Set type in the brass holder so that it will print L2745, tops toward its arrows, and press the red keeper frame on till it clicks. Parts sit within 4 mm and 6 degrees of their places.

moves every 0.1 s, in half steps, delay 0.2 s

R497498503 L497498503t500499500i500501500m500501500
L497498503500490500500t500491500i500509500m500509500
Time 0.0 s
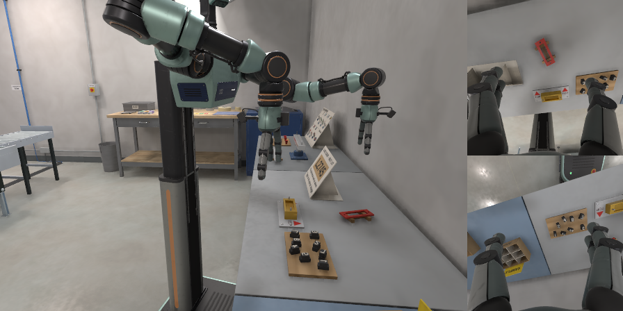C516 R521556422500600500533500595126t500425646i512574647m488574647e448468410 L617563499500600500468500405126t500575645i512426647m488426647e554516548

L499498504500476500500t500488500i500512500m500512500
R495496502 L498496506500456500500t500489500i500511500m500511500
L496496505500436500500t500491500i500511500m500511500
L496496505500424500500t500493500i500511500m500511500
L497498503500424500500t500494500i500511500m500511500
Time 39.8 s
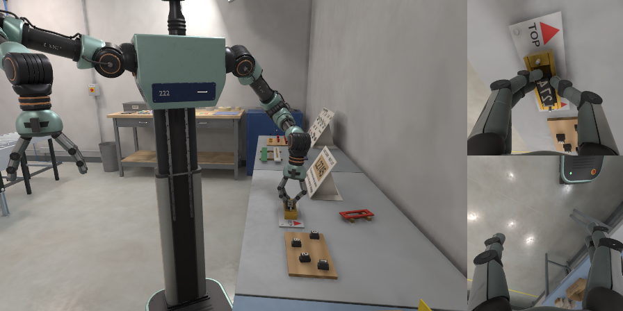C516 R388556411500600500592500538126t500425646i512574647m488574647e330468458 L555621512491600500593508464019t500518644i512487644m488477647e549540588

L499496502t500500501i500497501
L499480502
L499462496500498500500t500498500
L499464460501492498500i500499500
L496476418501484498500
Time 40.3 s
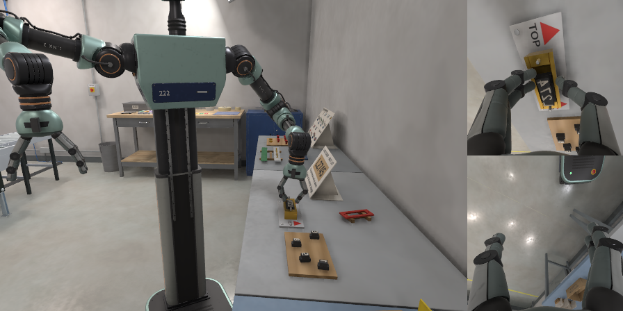C516 R388556411500600500592500538126t500425646i512574647m488574647e330468458 L555619512491600500593508464031t500525646i512478646m488477647e551539588

L492490387501478496500i500499500
L493498373504476495500
L490500363501474496500
L490500368501476496500
L490502368502476494500
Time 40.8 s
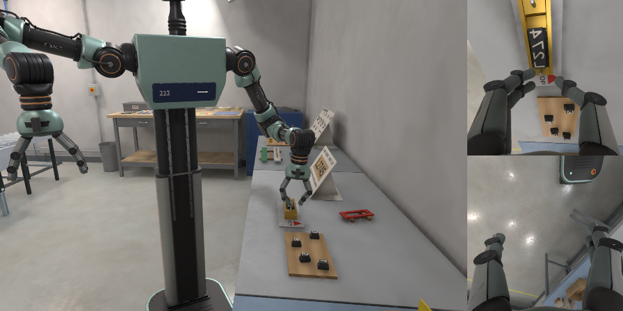C516 R388556412500600500592500538126t500425646i512574647m488574647e330467458 L555614491493600500597506478030t500524645i512477647m488477647e537558567

L493502373502476494500t500501500i500499500m500499500
L493500366500474494500
L494502371498474493500
L494506375498478495500
L495514392499482496500
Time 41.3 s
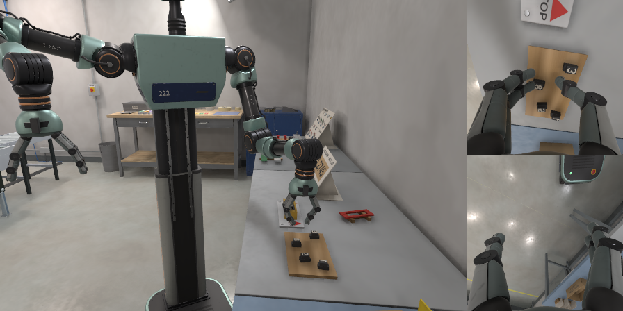C516 R388556411500600500592500538126t500425646i512574647m488574647e330468458 L552615456497600501600503501031t500525646i512477647m488477647e523564528

L496522420499488497500
L497524453
L502516482
hold
L501500503
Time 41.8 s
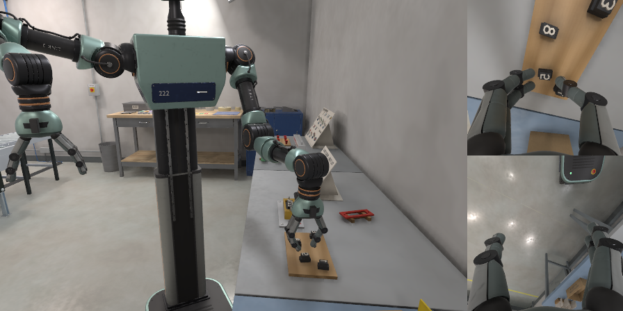C516 R388556411500600500592500538126t500425646i512574647m488574647e330468458 L550620430499600501599501514032t500525646i512476647m488476647e521555504

hold
hold
hold
hold
L501510503t500498500i500502500m500502500
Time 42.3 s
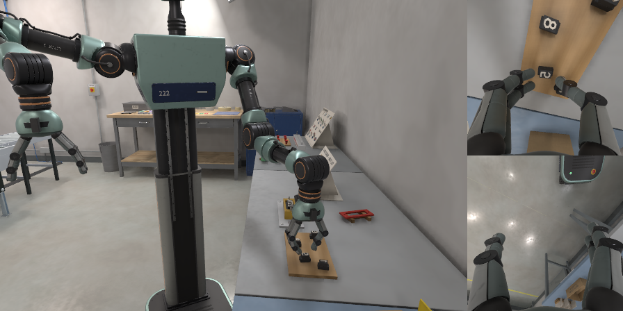C516 R388556411500600500592500538126t500425646i512574647m488574647e330468458 L550620429500600500599500514032t500525646i512476647m488476647e521554503

L501522503500502500500t500496499i500503499m500503499
L501526503t500498500i500502500m500502500
L501522503t500497499i500503499m500503499
L501514503t500496500i500506500m500507500
Li500504500m500504500
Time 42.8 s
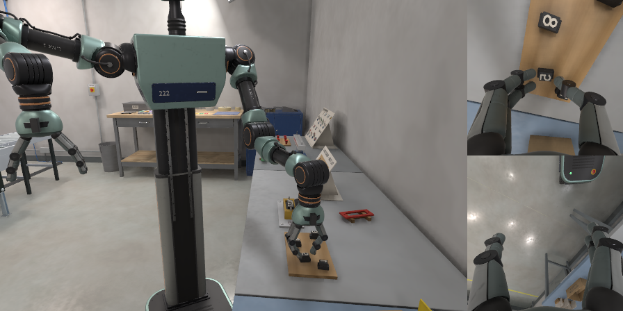C516 R388556411500600500592500538126t500425646i512574647m488574647e330468458 L550624429500600500599500513027t500522645i512478646m488478646e521554503

Lt500497501i500504501m500504501
Lt500496500i500504500m500504500
L501498504t500496500i500505500m500504500
Lt500498499i500502499m500501499
Lt500498499i500502499m500500499
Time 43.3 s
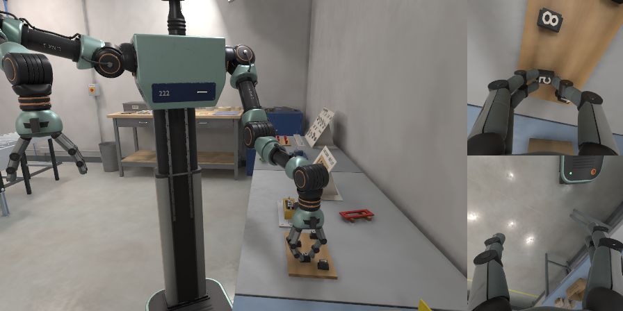C516 R388556411500600500592500538126t500425646i512574647m488574647e330468458 L550626429500600500599500513019t500519646i512482647m488483647e522554502

L501496503t500496499i500504499m500502500
L501478503m500502500
L501456504498498499500
L502438520498482499500
L501434540500460500500
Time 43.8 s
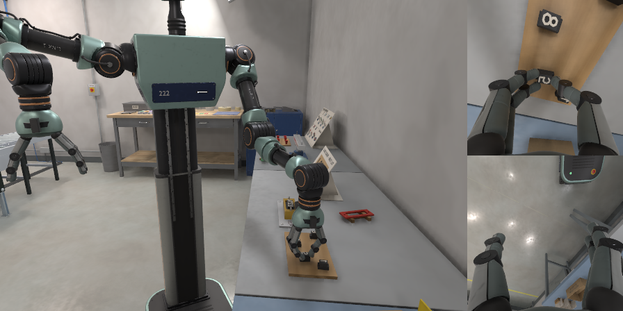C516 R388556411500600500592500538126t500425646i512574647m488574647e330468458 L550625429500600500599500513016t500517645i512483647m488486646e521554503

L503454566501432498500
L504482586501410498500
L505496597500400500500
L504498599500396500500
L504498599500398500500
